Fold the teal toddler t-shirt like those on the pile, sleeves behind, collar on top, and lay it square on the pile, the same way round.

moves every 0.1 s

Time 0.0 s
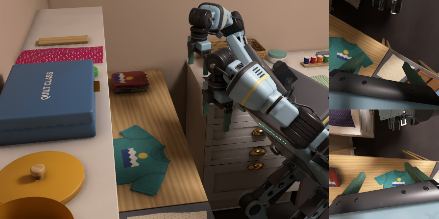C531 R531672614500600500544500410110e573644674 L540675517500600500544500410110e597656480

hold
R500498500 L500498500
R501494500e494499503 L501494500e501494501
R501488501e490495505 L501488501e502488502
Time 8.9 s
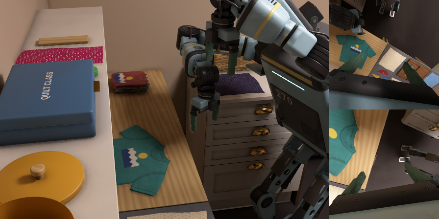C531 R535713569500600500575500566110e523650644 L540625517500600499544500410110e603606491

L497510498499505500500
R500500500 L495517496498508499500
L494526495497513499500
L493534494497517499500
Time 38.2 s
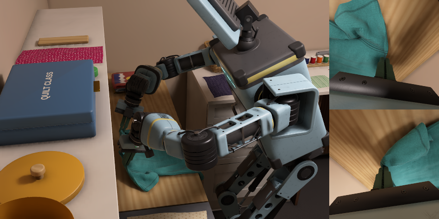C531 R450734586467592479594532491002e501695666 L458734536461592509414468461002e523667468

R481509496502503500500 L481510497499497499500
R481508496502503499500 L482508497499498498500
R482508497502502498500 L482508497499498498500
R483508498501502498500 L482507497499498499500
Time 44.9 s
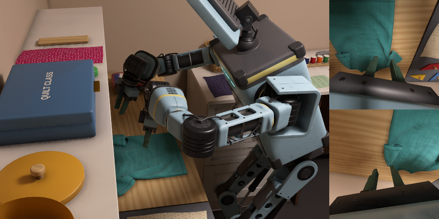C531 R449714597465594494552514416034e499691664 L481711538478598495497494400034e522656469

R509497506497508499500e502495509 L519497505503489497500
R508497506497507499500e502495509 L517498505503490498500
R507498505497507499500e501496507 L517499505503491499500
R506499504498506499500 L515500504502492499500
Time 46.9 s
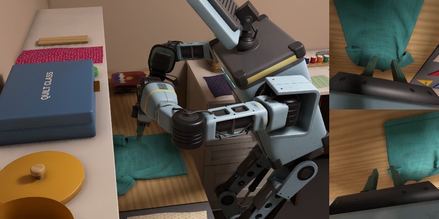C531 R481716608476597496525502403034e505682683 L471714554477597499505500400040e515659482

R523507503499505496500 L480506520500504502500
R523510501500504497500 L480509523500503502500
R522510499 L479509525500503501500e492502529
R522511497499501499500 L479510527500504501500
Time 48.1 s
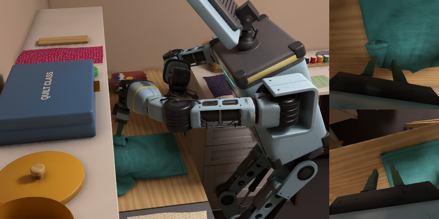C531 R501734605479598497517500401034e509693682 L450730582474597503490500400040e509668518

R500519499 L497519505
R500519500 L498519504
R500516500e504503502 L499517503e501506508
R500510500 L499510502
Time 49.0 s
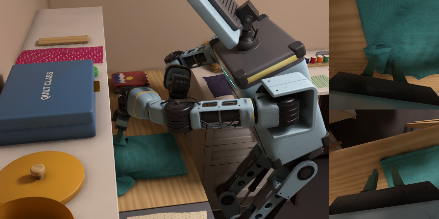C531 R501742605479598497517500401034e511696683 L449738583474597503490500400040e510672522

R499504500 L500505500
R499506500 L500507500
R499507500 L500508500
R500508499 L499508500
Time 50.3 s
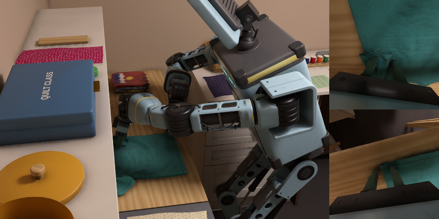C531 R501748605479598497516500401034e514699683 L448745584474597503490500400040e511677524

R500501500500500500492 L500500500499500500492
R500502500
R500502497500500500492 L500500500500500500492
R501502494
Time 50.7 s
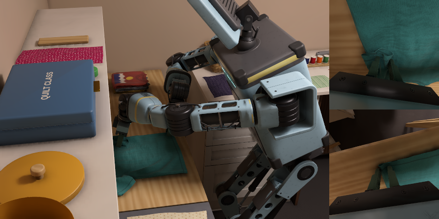C531 R501749604479598496516500401019e513699683 L449745584474597502490500400025e511677524

R501502493500500500492 L499500500500500500492
R501502493 L500500500
R501502496501500499495 L500500500500500500493
hold
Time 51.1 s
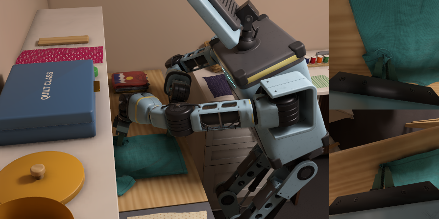C531 R501748602479598497516500401004e512700680 L449745584474597502490500400009e511677524

R500502499500500500497 L499500500500500500497
hold
L500500500500500500497
hold
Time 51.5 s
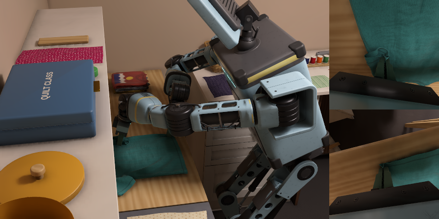C531 R501748602479598497516500401002e512700680 L448745584474597503490500400003e511677524

hold
hold
R500499500501500500500 L499494500500501500500
R500496499502500500500 L499486500500502500500
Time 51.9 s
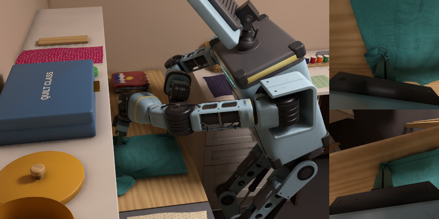C531 R501748602479598497516501401002e512700680 L448744584474597503489500401003e511677524

R500493498503501500500 L498481500500504501500
R501491497503501501500 L498479501500505501500
R501490497503501501500 L498479500500505500500
R501490497504501501500 L497480499500505500500
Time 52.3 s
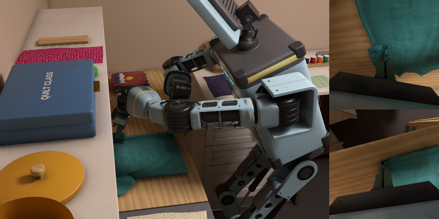C531 R502744601478598502515505401002e509700676 L447735584473596504482500402003e510672522

R501492496505501500500e487494486 L496483497501507501500e497488491
R501493494505501500500e485491484 L496485496502509502500
R501493494505501501500e486492482 L497486494503511503500
R501494494506501501500e487493481 L497487492503511503500
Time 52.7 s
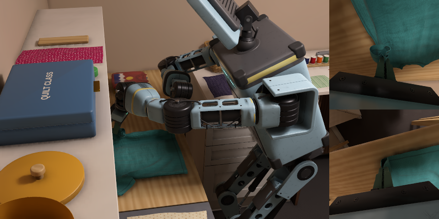C531 R502741598477597509513513402002e504697669 L446728581471595511469501405003e509668516

R501495493506501501500e488493480 L496489490503511502500
R501495492505501501500e489493481 L496491489503511502500
R501497492504501500500e490493482 L497494488503510502500
R502498493504501500500e491493483 L497495488502509502500
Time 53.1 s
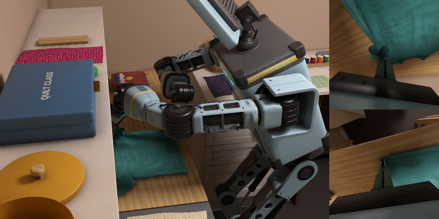C531 R502739595477596517512520403002e499694661 L444725577470594519455504411003e509667507

R501498494504501501500e492492485 L497497489502508501500
R501499495503501500500e494493487 L497499491502506501500
R500500497502500500500e496496493 L499500495
R501500499 L500500498500501500500
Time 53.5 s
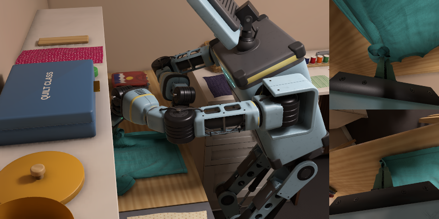C531 R503739593476595521511524404002e496692656 L444724573471593523448505414003e510668502

hold
hold
hold
R500501498501501500500e498497496 L500501495501502501500
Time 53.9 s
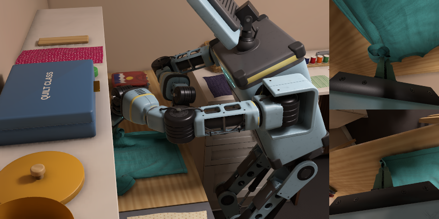C531 R503739593476595521511524404002e496692656 L444724573471593523448505415003e510668502

R501501495502501500500e496494491 L500503491501505502500
R501501493503500500500e495493487 L500504487502506502500
R501502493503500500500e494493486 L500505486502507502500
R501502493503501501500e494493485 L500507484503507503500
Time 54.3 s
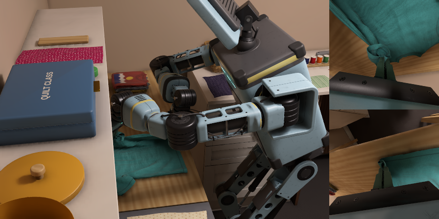C531 R503739590476594525510528404002e494689651 L444726568470591528440505420003e511670496

R502503492504501501500e495494483 L500508485503508503500
R502503492504501500500e496494482 L500509484503509503500
R502504492504501500500e497495483 L501511484503509503500
R502504493504501500500e497495483 L501513484502508504500
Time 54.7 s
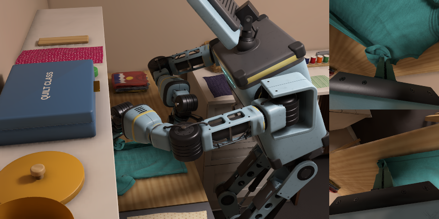C531 R504741587475592530508533406002e493686643 L444730561470588536430506428003e514674487

R501504493504501501500e497494483 L500513486502507504500
R502506494504501500500e498495484 L501515487502506503500
R501506493503500500500e499495484 L500515488503506503500
R501507494503500500500e499495486 L500516489502505503500
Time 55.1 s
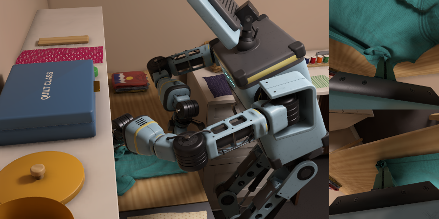C531 R504743584475590535507538408002e492684637 L444737556470586542424504436003e517678481

R502507496503501500500e499495487 L501516490502505502500
R501505496502501500500e499495489 L501513492502504502500
R500505497502500500500e499495491 L500512493501503502500
R501503498e500497494
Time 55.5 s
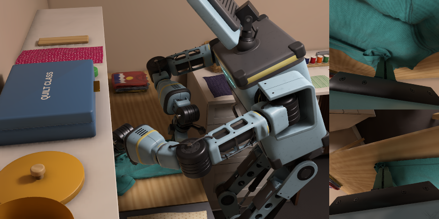C531 R504745582474589539507541409002e491682632 L445742552470584545420504440003e520683479

L500502498500501501500
R500500500500501500500 L500500500
L500501500500500500500
hold
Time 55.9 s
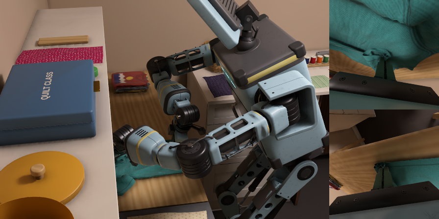C531 R504745582475589539506541409002e491682631 L445742552469584546420503440003e520683478

R501500500500500500532 L500500500500500500531
Re499496498
hold
Re498494498
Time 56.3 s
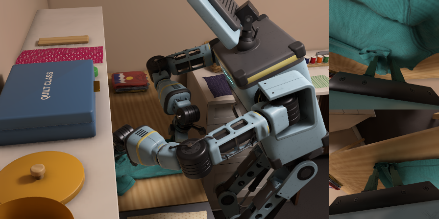C531 R505745582475589539506541409034e491681631 L445742552469584546420503440034e520683478

hold
hold
L499499500
R500500499
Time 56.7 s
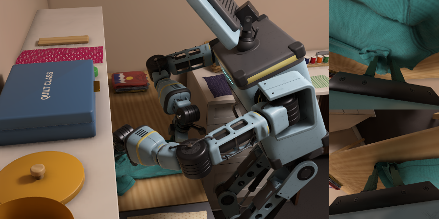C531 R505745582475589539506541409034e491679631 L444742552469584546420503440034e520683478

R500499498e499492495 L500500499
R501499496e499488492 L501500497
R501497494e499488491 L501499496
R502496492e499487488 L500497495
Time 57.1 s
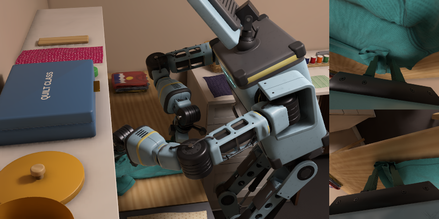C531 R505744580475589539506541409034e490676628 L445742551469584546420503440034e520683478

R502495489e499482484 L500495493
R502493488499499500500e500480484 L500492491499499499500
R502490488498499499500e500485489 L502490490499498499500
R502488488497499499500 L503487491498497498500
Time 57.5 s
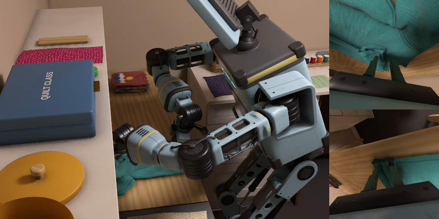C531 R506741575475590537507539408034e490668622 L445738547469584544421503439034e521681475

R502487490496499499500 L504485491497497498500
R502486492495499499500 L503482491497497499500
R501487493496499499500 L504485491498497498500
R501489492496499500500 L505487492498495498500
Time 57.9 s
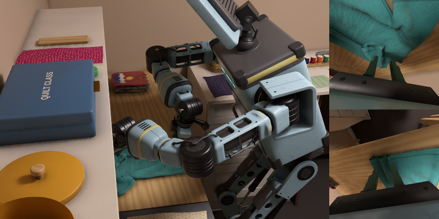C531 R506735571475592530509533406034e490666622 L447731543470587539424503435034e522676472

R501491492496499500500 L507490491497492497500
R501491491495499499500 L509490490497489496500
R500490489494499499500 L511489489497488496500
R500489487493499499500 L512489486496486495500
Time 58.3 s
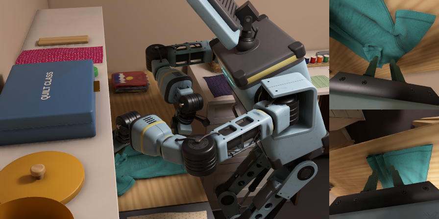C531 R507731567476594523510526404034e489664623 L451727539469590530436504423034e523672468

R500488486492498499500 L511488485495485495500e502484494
R500488485492498498500 L512489484495484494500e502484495
R500489485492498498500 L511490483495483494500e502487495
R500491484492498499500 L511492483496483495500e502490495
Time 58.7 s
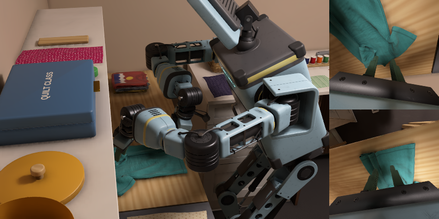C531 R507726560478597510514514402034e489662624 L456722532470594516458502409034e524666466

R500492484493499499500 L511493483497483496500
R500492484494499499500 L509493483498483496500
R499493484495499499500 L509495483498483497500
R498494485496499499500 L508496485499485498500
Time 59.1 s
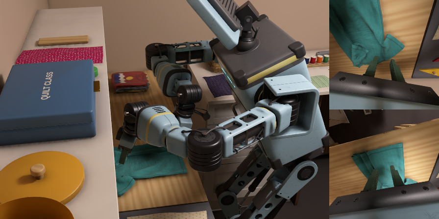C531 R506723553479598502515505401034e489662624 L460720525472596506482501402034e526663463

R499495486496499499500e501497495 L507497486499486498500
R499497488496499500500 L506498488499488498500
R499498490497499500500 L505499491499490498500
R500499494 L503500495499494499500
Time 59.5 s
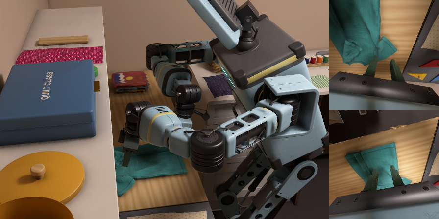C531 R506722548479598497517500401034e490662622 L462719520474597500498500400034e527662461

L501500498
hold
hold
R501500498 L499501499501497500500
R502500496 L499501498501493499500
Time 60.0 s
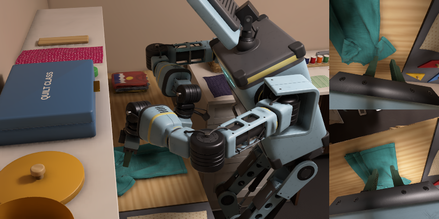C531 R506722548479598497517500401034e490662621 L462719520474597500501500400034e527662461

R503501495 L499501497500490499500
R503502494 L498502497500489499500
R503504494 L498503496501487499500e497498504
R504505493 L498504496501486498500
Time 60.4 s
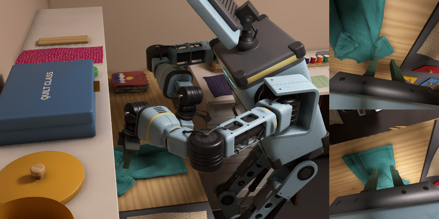C531 R507722546479598497517500401034e490662618 L462720518476597496517501402034e526662462

R505505493 L498505496500485498500
R504507493 L498508496500485498500
R503508493 L497508496501484499500
R504509493 L498509496501484499500
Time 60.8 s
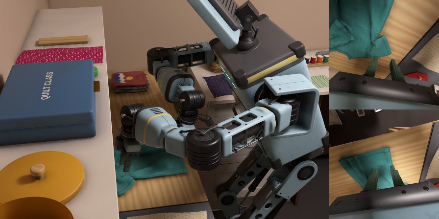C531 R509725543479598497517500401034e491664615 L461723516480598492539501408034e525664464

R504510494 L498510496501484498500
R503511495 L498511497500484498500
R503512495 L498511497500484499500
R503512495 L498512498501484499500
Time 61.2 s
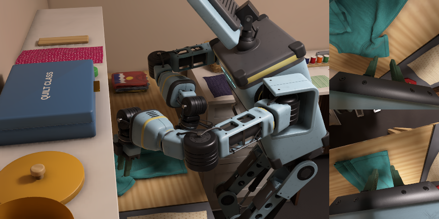C531 R511730540479598497517501401034e493667612 L460727515485598489560500420034e523667467

R503512495 L498513498501485498500
R502513496 L498514498501486498500e496505507
R501515497 L498515499501487499500e497504505
R501516498 L499516499501489499500
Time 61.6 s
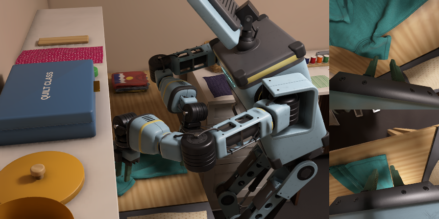C531 R511736539479598497517501401034e494671610 L459733514490599488576500435034e522669469

R501516498e502506498 L499516499501490499500
R501513498e502504498 L499514499501492499500
R501508499e501503499 L500508499501495500500
hold
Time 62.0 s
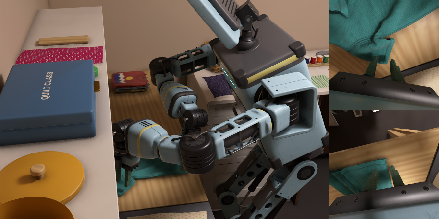C531 R512742538479598497517501401034e494673609 L459739514492599488583500445034e521672471

hold
hold
R500502500 L500503500
R500504500 L500505499
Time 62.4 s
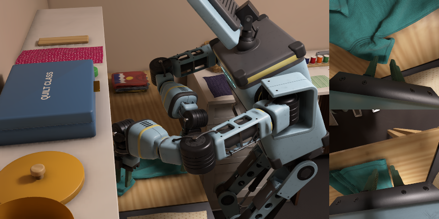C531 R512742538479598497517500401034e494673609 L459739514492599488583500445034e522672471

R500506500 L501507499500501500500
R499507499 L501507499
R500508499 L502509499
R500509500 L502509498
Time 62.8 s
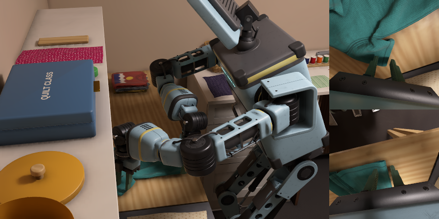C531 R512745538479598497517500401034e495675609 L459742513492599489583500444034e522674470

R500508500 L502509498500501500500
R499507500 L502508499
R500506499 L501507499
R500505499 L501506499
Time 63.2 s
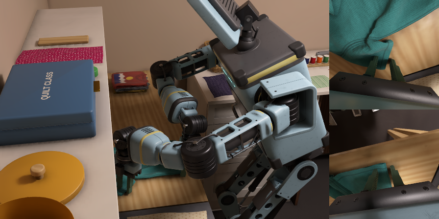C531 R512748538479598497517501401034e495677609 L460746513492599489582500443034e523676470

R500503500
hold
R500502500500501499500
hold
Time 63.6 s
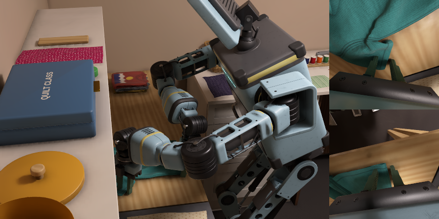C531 R512748538479598497516501401034e495677609 L460747513491599489582501443034e523676470

hold
R500502500499500500492 L500501500500500499492
hold
R500502500500500500492 L500501499499500500492
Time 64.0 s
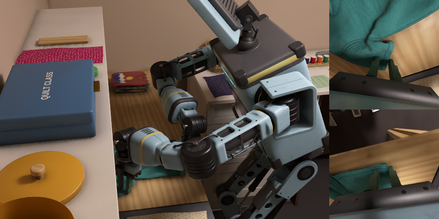C531 R512748538479598497516500401026e495677609 L460747513492599489582500443026e523676470

R500502500500500500492 L500501499499500500492
R500502500500500500492 L500501499500500500492
R500502500499500500492 L500501500500500499492
R500502499499500500494 L500501500500500499494
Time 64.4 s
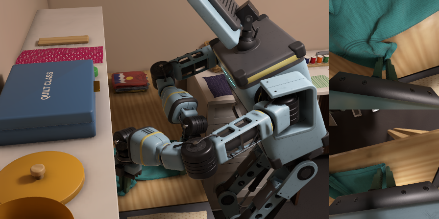C531 R512748538479598497516500401011e495677609 L460747512492599489582500443010e523676470

R500502499500500499496 L500501500500500500496
R500502500500500499497 L500501499500500500497
R500502500500500500497
hold
